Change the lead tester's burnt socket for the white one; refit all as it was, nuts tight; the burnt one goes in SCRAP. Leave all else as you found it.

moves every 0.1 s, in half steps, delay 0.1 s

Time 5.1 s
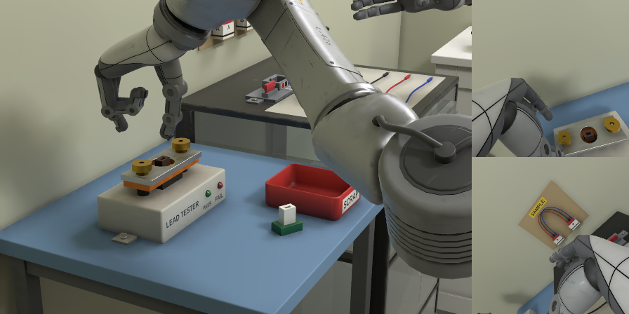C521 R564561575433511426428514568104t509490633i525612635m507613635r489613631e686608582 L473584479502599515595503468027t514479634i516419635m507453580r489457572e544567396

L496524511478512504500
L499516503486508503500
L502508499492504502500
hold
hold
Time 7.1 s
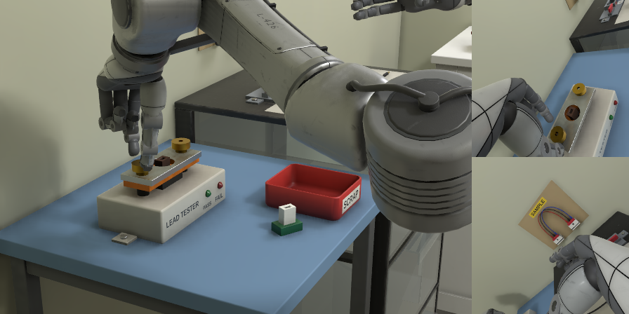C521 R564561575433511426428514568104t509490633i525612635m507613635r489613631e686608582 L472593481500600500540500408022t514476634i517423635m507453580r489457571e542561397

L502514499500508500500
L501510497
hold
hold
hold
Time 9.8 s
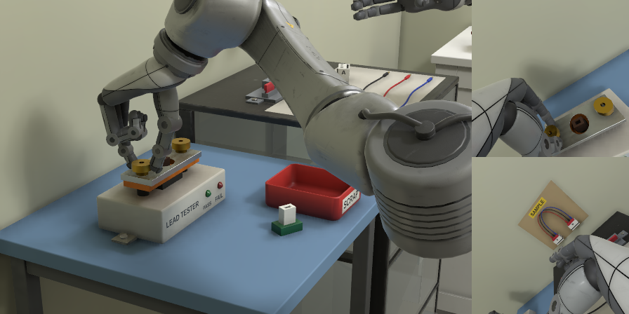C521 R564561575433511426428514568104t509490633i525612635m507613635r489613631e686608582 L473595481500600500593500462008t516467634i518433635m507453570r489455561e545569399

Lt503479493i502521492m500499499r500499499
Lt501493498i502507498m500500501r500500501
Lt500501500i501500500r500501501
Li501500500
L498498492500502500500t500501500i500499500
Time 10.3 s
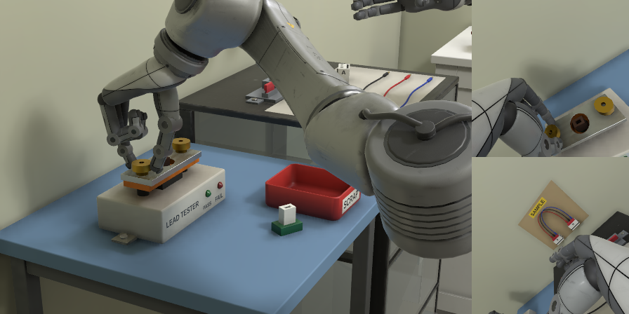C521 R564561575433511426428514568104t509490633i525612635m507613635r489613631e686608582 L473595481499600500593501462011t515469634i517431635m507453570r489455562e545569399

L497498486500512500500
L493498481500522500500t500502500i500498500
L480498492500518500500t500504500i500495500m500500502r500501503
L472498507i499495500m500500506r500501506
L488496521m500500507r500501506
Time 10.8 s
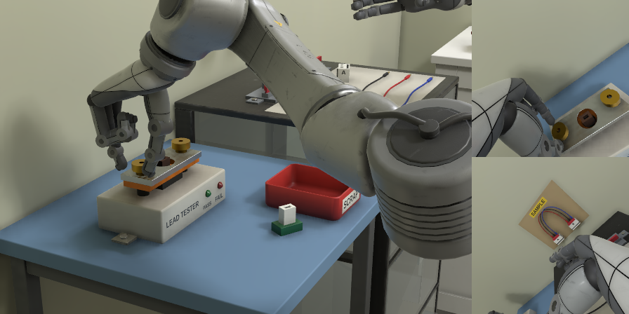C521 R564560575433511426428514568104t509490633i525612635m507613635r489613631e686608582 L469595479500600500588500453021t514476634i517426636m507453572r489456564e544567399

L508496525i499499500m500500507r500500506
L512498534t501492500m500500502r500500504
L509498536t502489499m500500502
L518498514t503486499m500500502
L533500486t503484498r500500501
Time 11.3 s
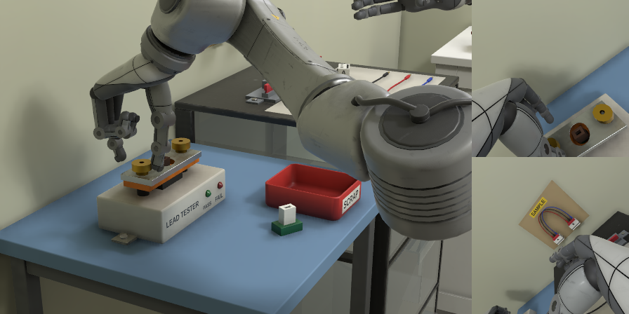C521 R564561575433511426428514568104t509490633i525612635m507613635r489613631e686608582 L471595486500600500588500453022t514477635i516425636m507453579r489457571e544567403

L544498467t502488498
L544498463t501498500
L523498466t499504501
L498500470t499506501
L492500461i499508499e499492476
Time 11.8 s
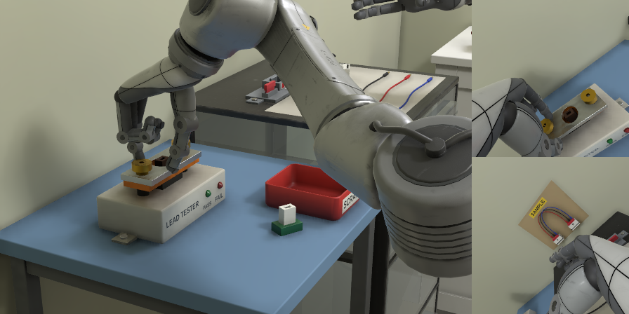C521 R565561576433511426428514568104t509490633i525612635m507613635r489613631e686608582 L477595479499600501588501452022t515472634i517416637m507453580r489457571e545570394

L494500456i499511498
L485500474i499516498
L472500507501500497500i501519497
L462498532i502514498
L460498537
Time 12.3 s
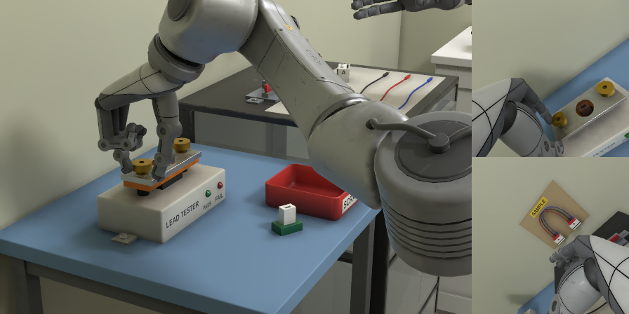C521 R564560574433511426428514568104t509490633i525612635m507613635r489613631e686608582 L471595477500600501588500453015t515473634i516431634m507453580r489457571e544568396

L482498531i500498501
L506496526i499493502
L511498532t501492499i499493501
L507498537t502490499
L519498515t502487499i500498500
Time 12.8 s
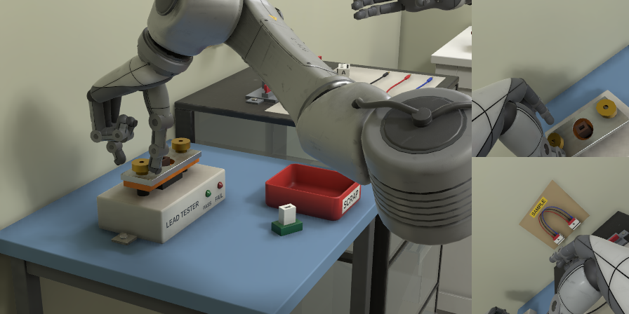C521 R564560575433511426428514568104t509490633i525612635m507613635r489613631e686608582 L471595486501600500588500452026t513481635i516426635m507453580r489457571e544566404

L534498488t503484498
L543498465t502489498
L544498463t500499500
L522498467t499504501
L498500470t499506501
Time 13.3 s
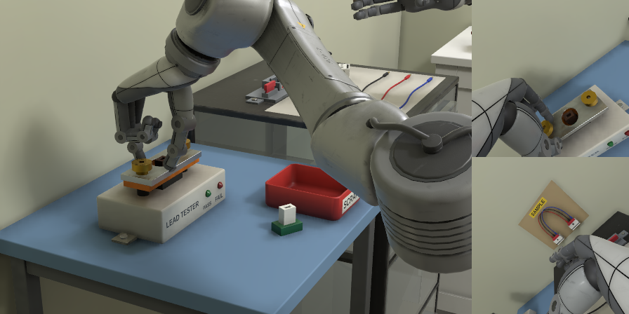C521 R565561575433511426428514568104t509490633i525612635m507613635r489613631e686608582 L478595480500600501588501452019t515471634i517418636m507453580r489457571e545570395

L492502461i499508499
L494502456i499511498
L483502475i499516498
L470498508i501520497e491482531
L461496530i501514498
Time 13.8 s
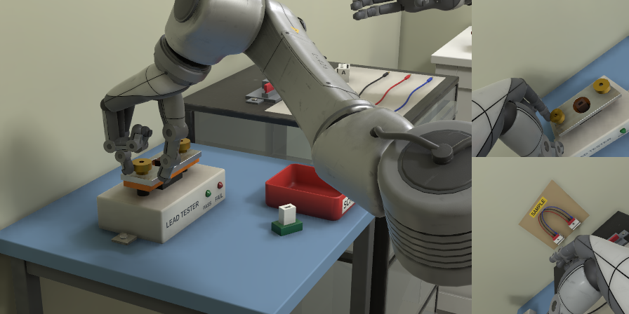C521 R564560574433511426428514568104t509490633i525612635m507613635r489613631e686608582 L473595475500600501588500453018t515474634i516426635m507453580r489457571e545569393

L461496535i501508498
L482500531i500499501
L504498527i499494502
L511498532t501493499i499493501
L509498536t502490499i500495501
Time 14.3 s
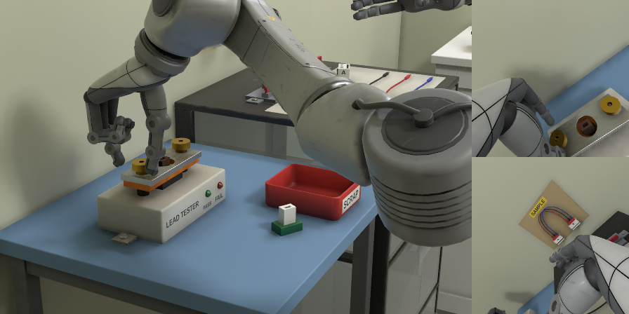C521 R564560574433511426428514568104t509490633i525612635m507613635r489613631e686608582 L470595484501600500588500452027t513483635i516427635m507453580r489457571e544567402

R501500502 L517500516t502487499
L532498489t503485498
L544498467t502489499
L544498463t501498500
L521498465t500504501
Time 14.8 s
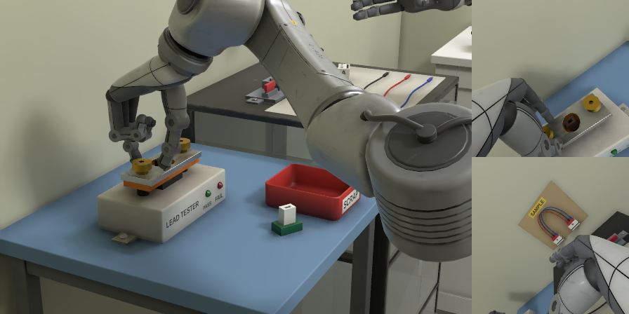C521 R564560575433511426428514568104t509490633i525612635m507613635r489613631e686608582 L478595481500600501588501452016t515468634i517420636m507453580r489457571e545570396

L498498468
L492500461t499504500i499508498
L494502456i499511498
L484502477i499517498
L474498506i501520497
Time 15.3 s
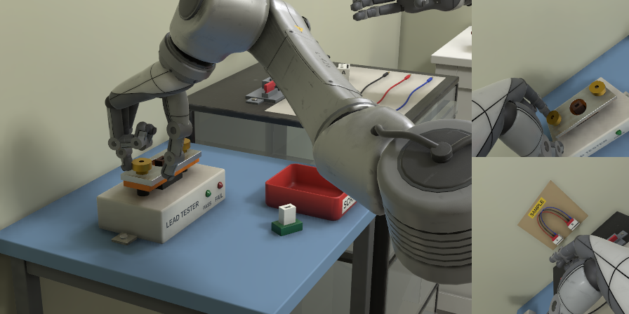C521 R564560574433511426428514568104t509490633i525612635m507613635r489613631e686608582 L474595475500600501588500453019t515473634i516423636m507453580r489457571e546570391

L480496519i501514497
L492498511i501509498
Li500504499
Li500502500
L502496504i500500501
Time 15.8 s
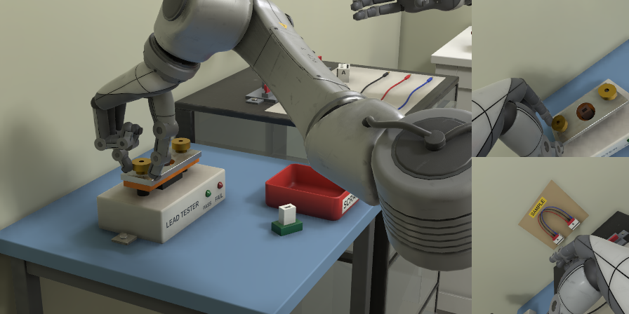C521 R564561575433511426428514568104t509490633i525612635m507613635r489613631e686608582 L472595476500600500588500453015t515473634i517431634m507453580r489457571e545569395

L486494516i500499501
L471494528i500498500
L484496530i500496500e492482538
L504496527i499495501
L511498532t502491499i500496501
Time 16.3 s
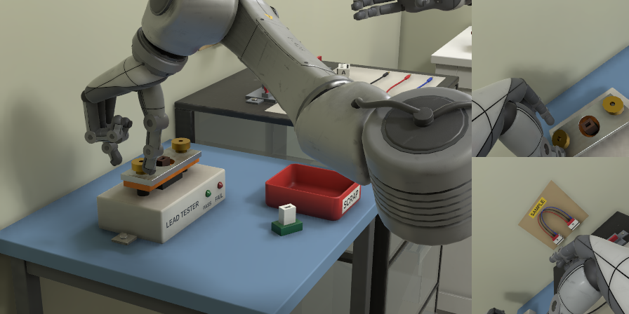C521 R564561575433511426428514568104t509490633i525612635m507613635r489613631e686608582 L469594482500600500588500453026t513482635i516427635m507453580r489457571e544566401

L508498534t502489499
L518498514t502486499
L533500486t503484499
L545500465t502488499
L543498461t500498500
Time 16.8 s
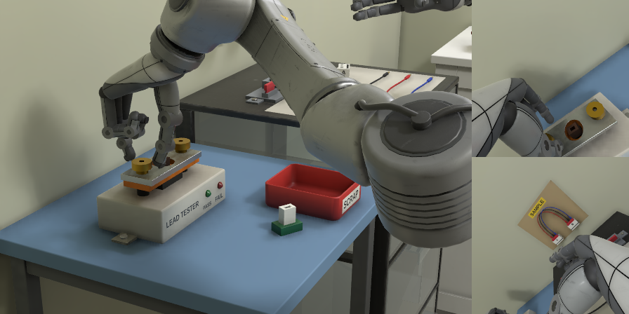C521 R564561575433511426428514568104t509490633i525612635m507613635r489613631e686608582 L475595483500600500588500453013t516468634i517425635m507453580r489457571e544569398

L522496467t499504500
L498498470t499506500
L492500461i499508499
L493500454i499510498
L482502473i499516498
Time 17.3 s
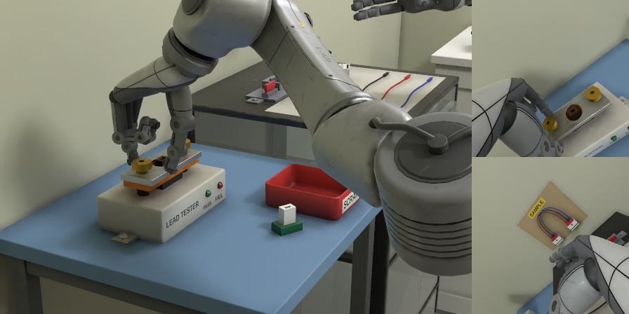C521 R564561576433511426428515568104t509490633i525612635m507613635r489613631e686608582 L476594476500600501588501452024t515473634i516412636m507453580r489457571e546570391

L472500507i500520497
L461498530i501514498
L461498535i500508498
L482498531i500499500
L504496527t500499500i499494501
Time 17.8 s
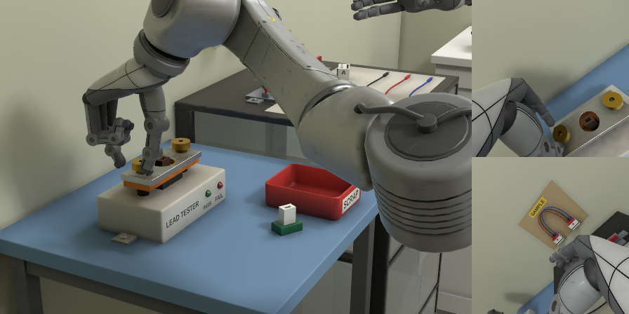C521 R564561575433511426428514568104t509490633i525612635m507613635r489613631e686608582 L469595481501600500588500453022t513481635i517432634m507453580r489457571e544566400

L511498532t501493500i499493502
L509498536t502490499
L519500515t502487499
L533500486t502485498i500499500
L543498465t502490499e506514453
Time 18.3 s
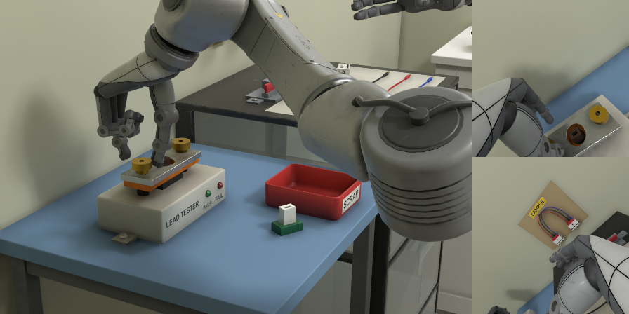C521 R564561575433511426428515568104t509490633i525612635m507613635r489613631e686608582 L473595485500600500588500452016t515472634i516426635m507453580r489457571e544568401

L544498463t500499500e507510452
L522498467t499504501
L498500468
L490502462i500508499
L494500456t500502500i499511499
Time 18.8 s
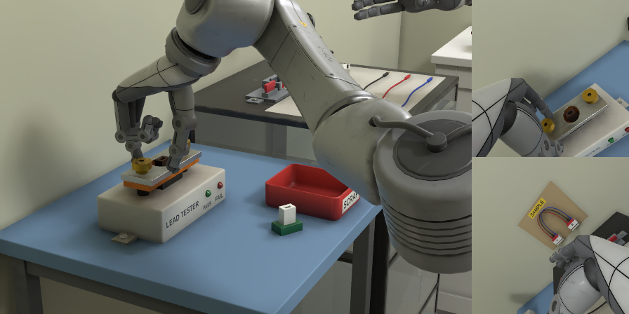C521 R564561576433511426428515568104t509490633i525612635m507613635r489613631e686608582 L477594477500600501588501452024t515473634i516412636m507453580r489457571e545569393

L483500475i500517498
L470500508i501520498
L461498530i501515497
L461498535
L482498531i500499500
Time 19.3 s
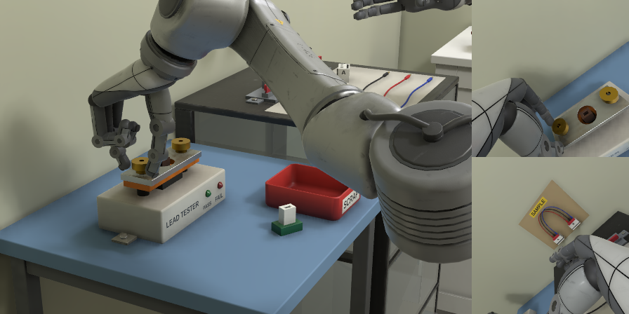C521 R564561575433511426428514568104t509490633i525612635m507613635r489613631e686608582 L468595480501600500588499453019t514478635i517433633m507453580r489457571e544567398

L504496527i499494502
L511498532t501493499i499493502
L509498536t502490499i500495501
L519498515t502487498
L533498486t503485498
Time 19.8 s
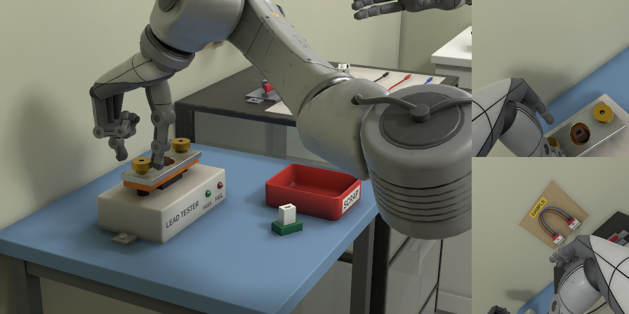C521 R564561575433511426428515568104t509490633i525612635m507613635r489613631e686608582 L472594486500600500588500452018t515474634i517426635m507453580r489457571e544567404

L543498465t502490498
L544498463t500499500
L520498468t499504501
L496500469t499505501
L490502461i499508499
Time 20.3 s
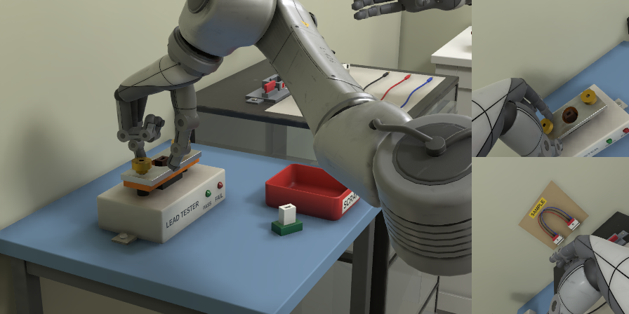C521 R565561576433511426428514568104t509490633i525612635m507613635r489613631e686608582 L478594480500600501587501452020t515472634i518418636m507453580r489457571e545570394

L494502456i499510498
L486502476i499516498
L474500506i501520497
L479498517i501515498
L492498511
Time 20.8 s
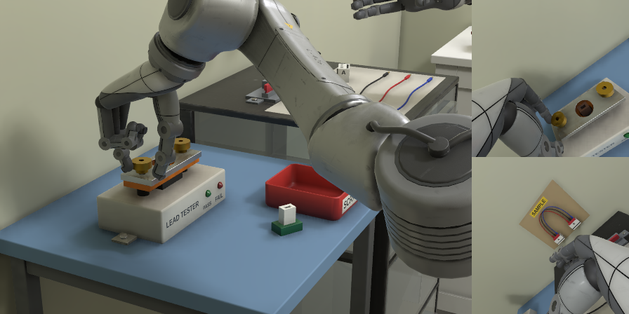C521 R564561575433511426428514568104t509490633i525612635m507613635r489613631e686608582 L472595476500600500588500453015t515473634i516431634m507453580r489457571e545569394

hold
L503496501i500502499
L500496504i500501500
L486496516i500499500
L473496527i500498500
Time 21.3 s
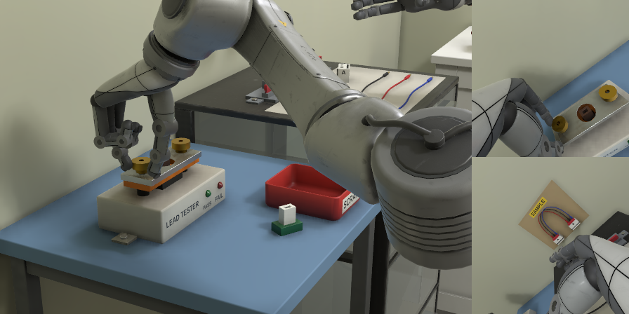C521 R564560575433511426428514568104t509490633i525612635m507613635r489613631e686608582 L471594478500600501588500453015t515473634i516431634m507453580r489457571e545568397

L485496528i500496500e493484535
L504496527i499495501
L510498533t501492499
L509498536t502489499i500497501
L518498514t502486499i500499500
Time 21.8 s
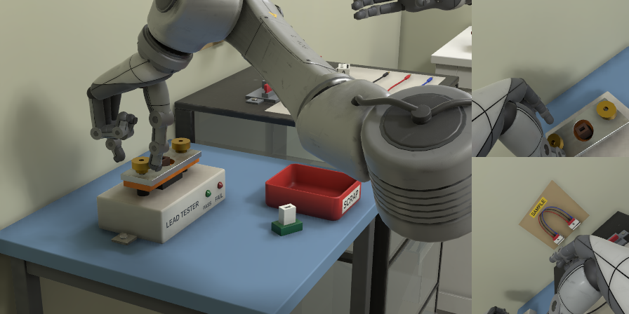C521 R565560575433511426428514568104t509490633i525612635m507613635r489613631e686608582 L470594485501600500588500452027t513483635i516426635m507453580r489457571e544566404

L533498486t502485498
L543498465t502490499
L543498461t500498500
L521498465t499504501
L498500468
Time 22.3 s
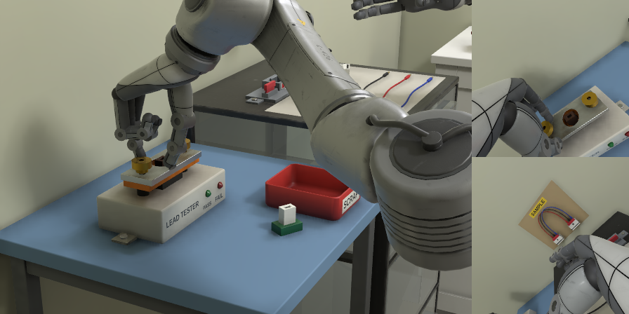C521 R565561575433511426428514568104t509490633i525612635m507613635r489613631e686608582 L478594480500600501588501452019t515470634i517418636m507453580r489457571e545570395

L492502461t499504500i499508499
L494502456i499511499
L485502474i500516498
L472500507i501520498
L461496530i502514498
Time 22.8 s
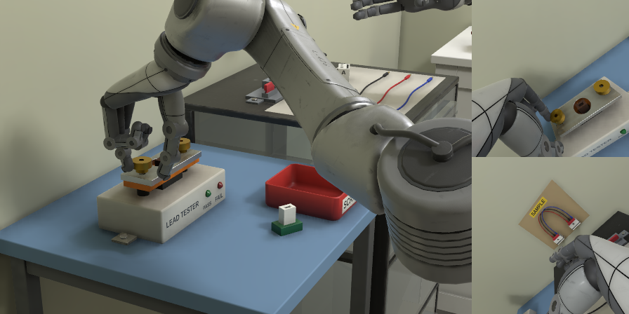C521 R564560574433511426428514568104t509490633i525612635m507613635r489613631e686608582 L472594476500600501588500452016t515473634i516429635m507453580r489457571e545569393

L461498535
L482498531i500499500
L504498527t500499500i499494501
L510498533t501493499i499493501
L506498535t502490499
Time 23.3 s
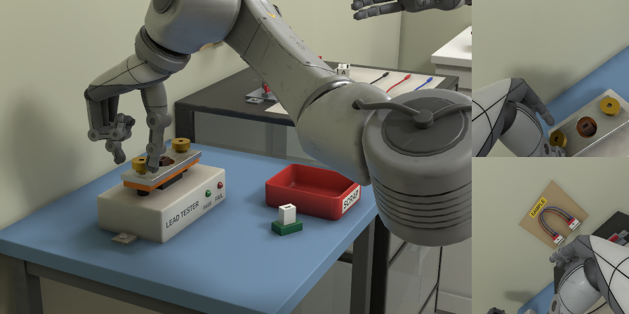C521 R564560574433511426428514568104t509490633i525612635m507613635r489613631e686608582 L470594484501600500588500452027t513484635i516427635m507453580r489457571e544567403

L519500515t502487499e499500503
L533500486t503485498
L543498465t502489499
L543496461t500499500
L522498467t499504501
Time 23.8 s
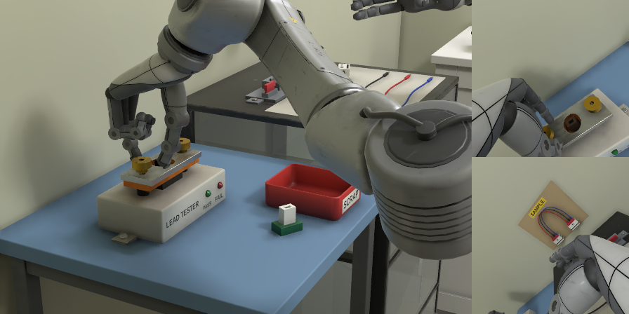C521 R564560575433511426428514568104t509490633i525612635m507613635r489613631e686608582 L478594481499600501588501452016t515469634i516420636m507453580r489457571e545569396

L498500468
L492500461i499508499
L493502454t500502500i499510499
L483502475i499516498
L472500507i502519498
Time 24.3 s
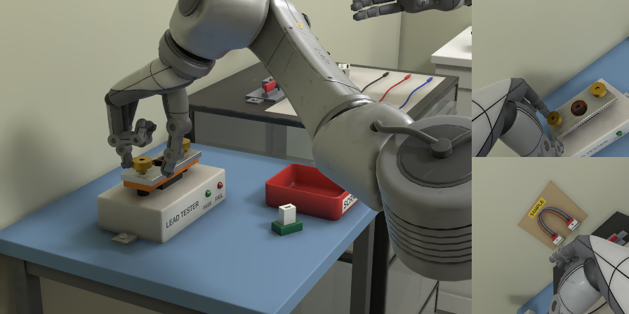C521 R564560574433511426428514568104t509490633i525612635m507613635r489613631e686608582 L475594474500600501588500453020t515473634i515422636m507453580r489457571e546569391

L460498533i502511498
L460498537i501506499
L482498531i500499500
L506496526i499494501
L511498532t501492499i499493501
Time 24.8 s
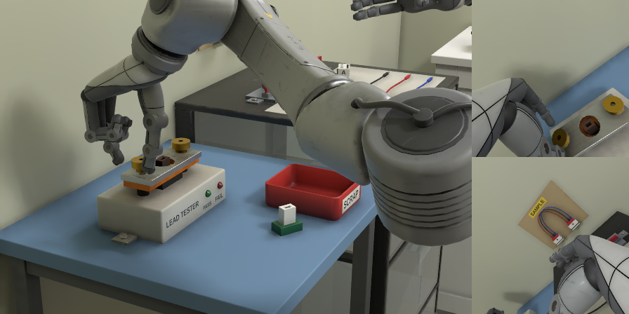C521 R564560574433511426428514568104t509490633i525612635m507613635r489613631e686608582 L470594482501600500588500452025t513482635i517429635m507453580r489457571e544567401

L507498537t502490499
L520498517t502487499
L533498490501502502500t503485498
L520498468501516502500t502490498
L500498464500528500500t500501500
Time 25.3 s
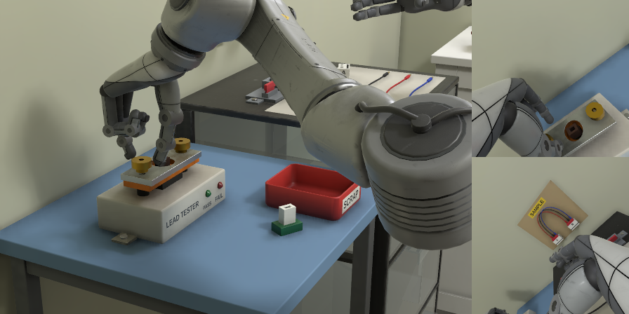C521 R564561575433511426428514568104t509490633i525612635m507613635r489613631e686608582 L474594484499600500586501449014t515469633i516426635m507453580r489457571e544569399

L492498475500522500500t499504501
L495498489t499505501
hold
Lt500501500
Lt500498500i500501500
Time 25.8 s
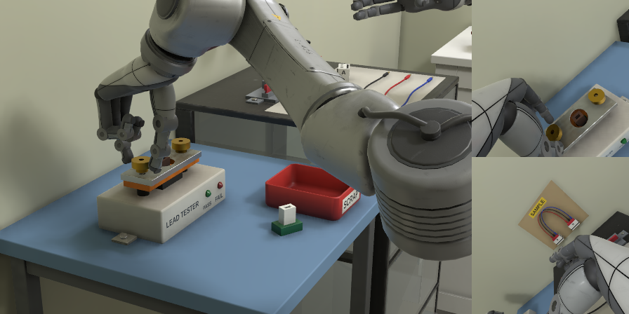C521 R564561575433511426428514568104t509490633i525612635m507613635r489613631e686608582 L473594481499600500580501441018t515473634i516426635m507453580r489457571e544567396

L504500498499500498500t501495500i500504500
L504504498499502498500i501507500
Lt501496500i500504500
L501500497500500500500t501496500i500504500
Lt500497499i500503499
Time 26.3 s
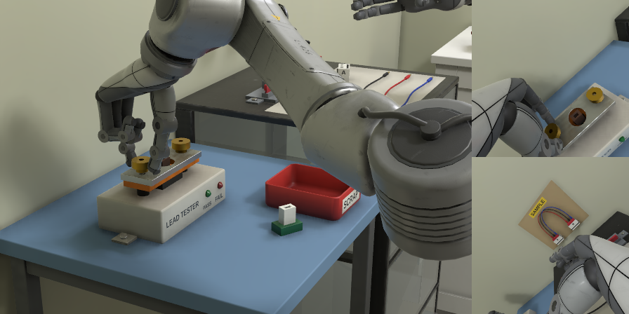C521 R564561575433511426428514568104t509490633i525612635m507613635r489613631e686608582 L473595481500600500580500440011t515469634i516430635m507453580r489457571e544567396

Lt500492498i501508498m500500497r500500497
Lt501487496i502513496
L501498497500498500500t501487496i502513496m500500496r500500497
L501496497500492500500t501485496i502514496m500500497r500500497
L501492497500484500500t501485496i502514496m500500497r500500497
L501490497500480500500t501485496i502515496m500500497r500500497e499494507
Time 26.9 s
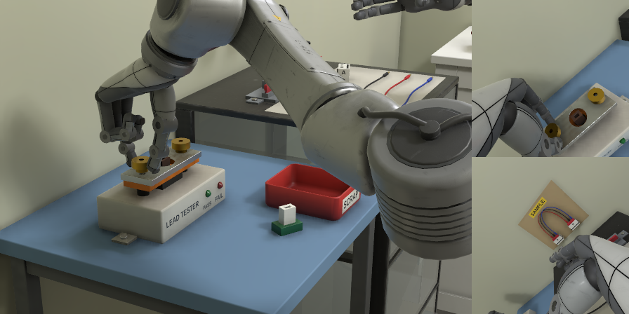C521 R564561575433511426428514568104t509490633i525612635m507613635r489613631e686608582 L473595481501600500584499446010t516468634i517431635m507453575r489456566e544568397

L504490498500482500500t501484495i502516495m500500497r500499497
L504488498500488500500t501482494i502518494m500500497r500499497
Lt502481494m500500497r500499497
L501492497t501484495i503515495m500500497r500499497
L501496497t501485496i503516495m500500497
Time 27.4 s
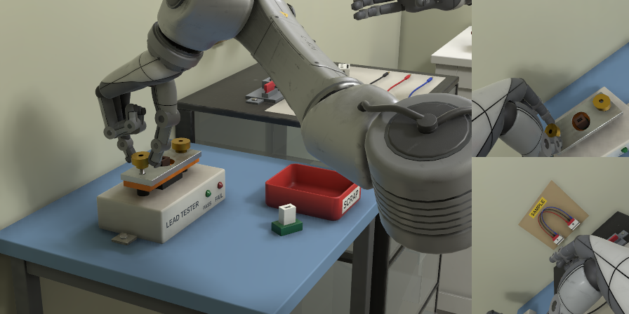C521 R564560575433511426428514568104t509490633i525612635m507613635r489613631e686608582 L473593481501600500588499453009t516467634i516431635m507453570r489455562e544567398

L501486497t501484495i503517494m500499498r500499498
L504476500t501484495r500499499
L511468513t501484495m499499499
L523468529t501483495i502516495
L539478557t501483495
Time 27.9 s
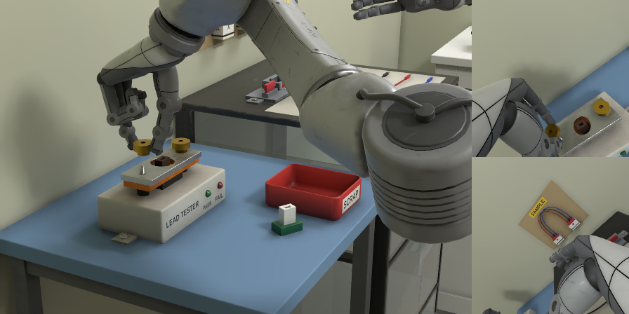C521 R564561575433511426428514568104t509490633i525612635m507613635r489613631e686608582 L476587485501600500588499453010t516467634i517432635m507452568r489454560e543564400

L553492576t501483495
L559506589t501484495
L560514591t501482494i503518493
L561520588t501482494
L560524586t501482495i503518494e512512565
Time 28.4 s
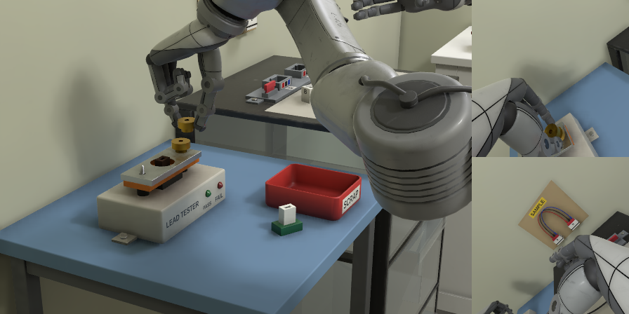C521 R564561575433511426428514568104t509490633i525612635m507613635r489613631e686608582 L491590508501600499588499453010t516468634i517432635m507452568r489454560e544567415

L559528584t501481494e514510564
L557532584t501481494
L558538581t501482494
L557544579t501482494
L552552575t501482495
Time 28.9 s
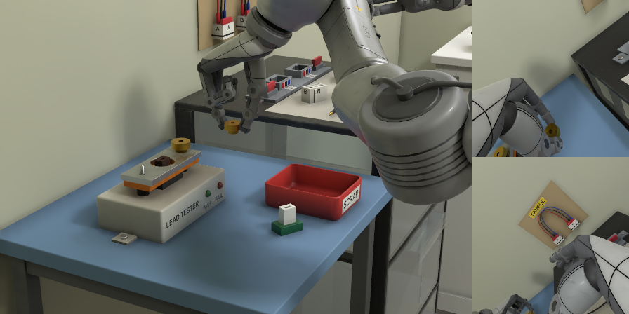C521 R564561575433511426428514568104t509490633i525612635m507613635r489613631e686608582 L504599528501600499588499453009t516467634i517432635m507452568r489454560e550571432

L545558565t501482495
L532554542t501482495
L518546522t501482494
L507534505503500501500t501482494
L504524500t501482494
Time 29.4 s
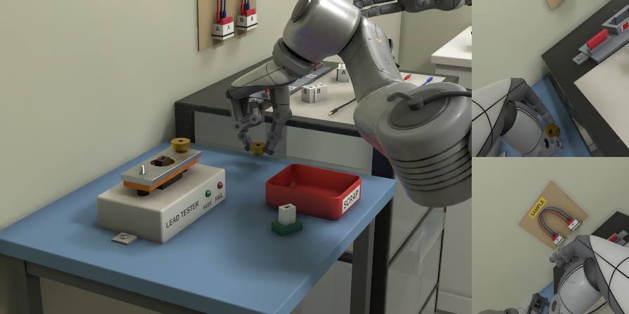C521 R564561575433511426428514568104t509490633i525612635m507613635r489613631e686608582 L511613538501600500588499453009t516467634i517432635m507452568r489454560e555577441

L501512497t501482494
Lt501482494
Lt501482494
Lt501482494
Lt501482494
Lt501482494
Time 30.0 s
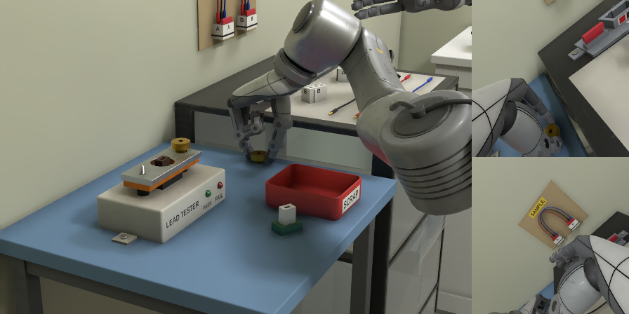C521 R564561575433511426428514568104t509490633i525612635m507613635r489613631e686608582 L511614538501600500588499452009t516467634i517431635m507452568r489454560e556578440

L500496496t501482494
Lt501482494
Lt501482494
Lt501482494
Lt501482494
Lt501482494
L503498496t500491497i501510497
Lt500501500i500501500
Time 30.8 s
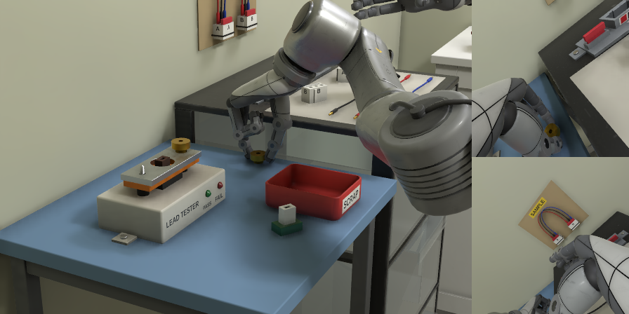C521 R564561575433511426428514568104t509490633i525612635m507613635r489613631e686608582 L511614538501600500588499453010t516468634i517431635m507452568r489454560e556578440

Li500499500
hold
L501490497t500499500i500499500
L501476497t500501500i500499500e493482504
L497462495500506500500t499505500i500495500m500500501
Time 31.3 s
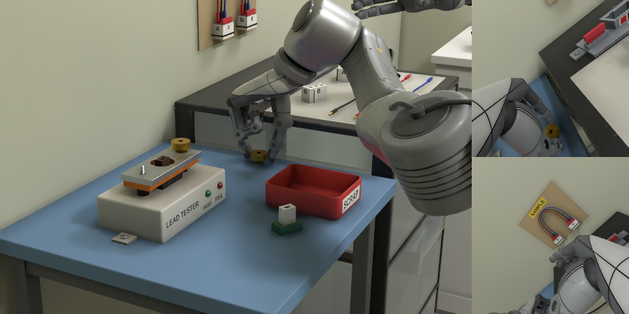C521 R564561575433511426428514568104t509490633i525612635m507613635r489613631e686608582 L511611538501600500588499452013t515470634i517429635m507452568r489454560e555577440

L495458489500514500500t499506500i500494500m500500502r500502505
L485454474500522500500i500496500m500502508
L472446456500528500500m500501509r500501506
L459444440500532500500m500501508r500501506
L451448428500530500500m500500505r500501506
